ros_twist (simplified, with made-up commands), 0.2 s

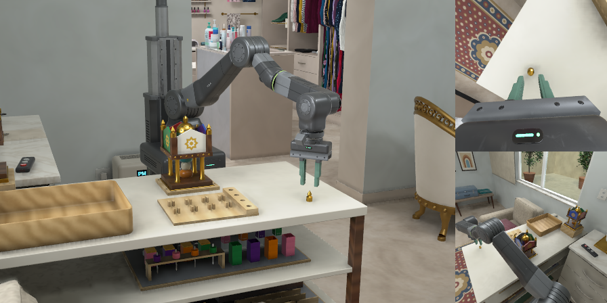R 770 105 61, 0 0 -100, -77 -64 0, 30. Base. Camera 2105 -822 564, -87 43 -25, 44 90 0

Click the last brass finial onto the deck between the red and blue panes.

twist: {linear: {x: -0.001, y: 0.002, z: -0.049}, angular: {x: -0.01, y: 0.00, z: -0.04}}
gripper: {position: 0.030}
cmd_vel: {linear: {x: 0.000, y: 0.000}, angular: {z: 0.00}}
